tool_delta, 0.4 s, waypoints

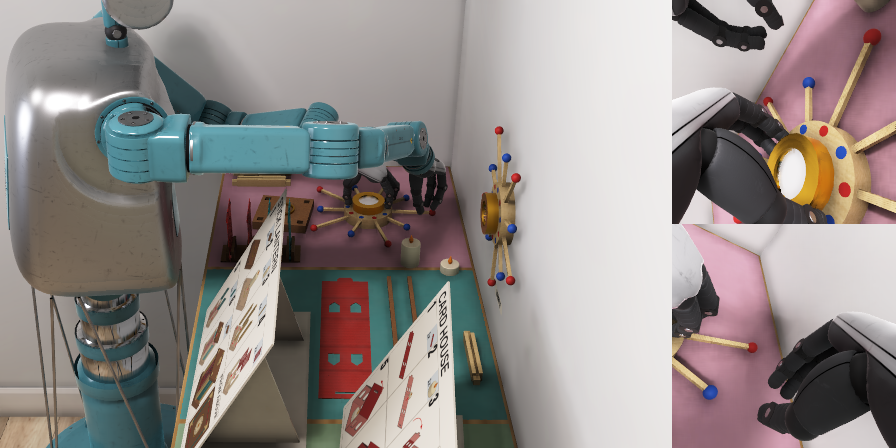R 195 984 1674, 0 100 0, 63 0 77, 16, tips 15 31 124, 21 62 125, 4 62 125. L 83 1026 1763, 3 97 25, -100 0 9, 68, tips 16 -5 125, 21 -89 126, 4 -87 126. Base. Camera 1067, 1 52 85, 100 -1 0

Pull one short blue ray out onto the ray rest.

R500500500500500500499t500500500i500500500m500500500 L500500500500500500507t499503500i500497500m500496500 B500500500
